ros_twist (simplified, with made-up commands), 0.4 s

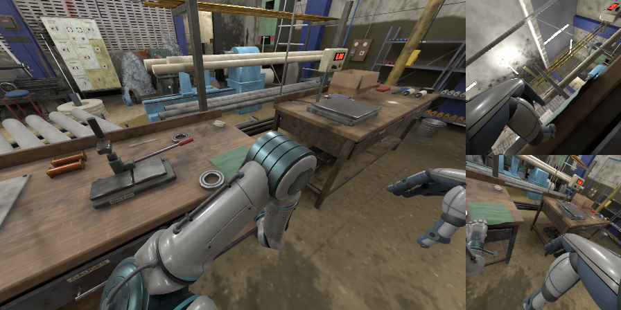R 472 -52 241, -9 21 -97, 90 43 0, 93, tips 15 -10 122, 21 103 119, 4 105 123, -13 105 119, -28 101 98. L 486 342 16, 34 84 -42, -28 -33 -90, 23, tips 14 -19 122, 15 -76 123, 6 -36 87, -9 -32 78, -19 -32 71. Camera 112 61 500, 57 57 -59, 70 -71 0

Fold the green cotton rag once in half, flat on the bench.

right_twist: {linear: {x: 0.000, y: 0.000, z: 0.000}, angular: {x: 0.00, y: 0.00, z: 0.00}}
right_gripper: {position: 0.093}
right_thumb: {thumb_x: 0.000, thumb_y: 0.000, thumb_z: 0.000}
right_index: {index_x: 0.000, index_y: 0.000, index_z: 0.000}
right_middle: {middle_x: 0.000, middle_y: 0.000, middle_z: 0.000}
right_ring: {ring_x: 0.000, ring_y: 0.000, ring_z: 0.000}
right_little: {little_x: 0.000, little_y: 0.000, little_z: 0.000}
left_twist: {linear: {x: 0.012, y: 0.061, z: -0.034}, angular: {x: 0.02, y: 0.02, z: 0.09}}
left_gripper: {position: 0.017}
left_thumb: {thumb_x: 0.000, thumb_y: -0.016, thumb_z: 0.000}
left_index: {index_x: 0.000, index_y: 0.016, index_z: 0.000}
left_middle: {middle_x: 0.000, middle_y: 0.000, middle_z: 0.000}
left_ring: {ring_x: 0.000, ring_y: 0.000, ring_z: 0.000}
left_little: {little_x: 0.000, little_y: 0.000, little_z: 0.000}
